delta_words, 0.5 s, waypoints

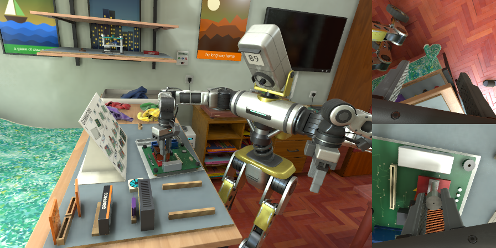R -55 453 819, 0 100 0, -71 0 -71, 21. L 400 350 520, 0 100 0, -42 0 -91, 71. Base. Camera 558, 3 36 93, 100 -8 0

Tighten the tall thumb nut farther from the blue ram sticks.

R right 0 cw 20 open 14 B500500500
